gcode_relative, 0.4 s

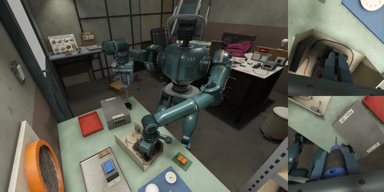R 369 -249 297, 0 1 -100, 36 -93 -1, 32. L 570 8 47, 0 1 -100, 100 -7 0, 7. Base. Camera 925 177 662, -73 -40 -56, -46 89 -3

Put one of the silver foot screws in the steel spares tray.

T1 G91 G1 X0.0 Y0.0 Z0.0 A0.0 B0.0 C0.0 S0.0
T2 G91 G1 X-0.2 Y-0.1 Z16.5 A0.0 B0.0 C0.0 S0.0
